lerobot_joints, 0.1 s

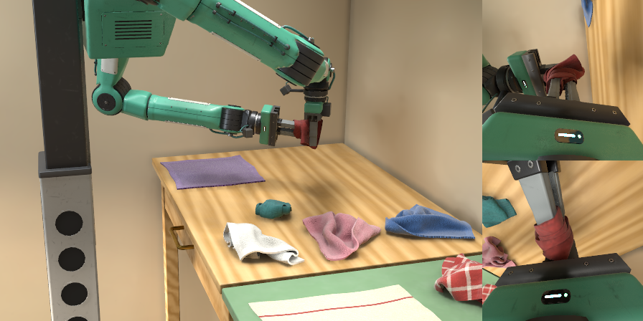R joints 59 -3 -87 60 61 -81 -87, 583 102 290, -2 -3 -100, 47 88 -3, 13. L joints -9 17 -23 98 115 -3 152, 552 117 320, 88 -46 -10, 3 27 -96, 11. Torso joints 885. Base. Camera -136 -1748 846, 25 92 -30, 97 -26 0
{"right_j1.pos": 58.9, "right_j2.pos": -2.6, "right_j3.pos": -86.6, "right_j4.pos": 59.9, "right_j5.pos": 60.6, "right_j6.pos": -80.5, "right_j7.pos": -87.3, "right_grip.pos": 12, "left_j1.pos": -8.5, "left_j2.pos": 17.0, "left_j3.pos": -23.0, "left_j4.pos": 98.3, "left_j5.pos": 115.0, "left_j6.pos": -3.1, "left_j7.pos": 151.6, "left_grip.pos": 10, "t1.pos": 885.1, "forward.pos": 0.0, "left.pos": 0.0, "turn_left.pos": 0.0}

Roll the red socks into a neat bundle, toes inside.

{"right_j1.pos": 58.8, "right_j2.pos": -2.5, "right_j3.pos": -86.6, "right_j4.pos": 60.3, "right_j5.pos": 60.4, "right_j6.pos": -80.3, "right_j7.pos": -87.1, "right_grip.pos": 7, "left_j1.pos": -8.8, "left_j2.pos": 16.4, "left_j3.pos": -22.5, "left_j4.pos": 98.3, "left_j5.pos": 115.1, "left_j6.pos": -3.7, "left_j7.pos": 151.4, "left_grip.pos": 11, "t1.pos": 885.1, "forward.pos": 0.1, "left.pos": 0.0, "turn_left.pos": 0.0}
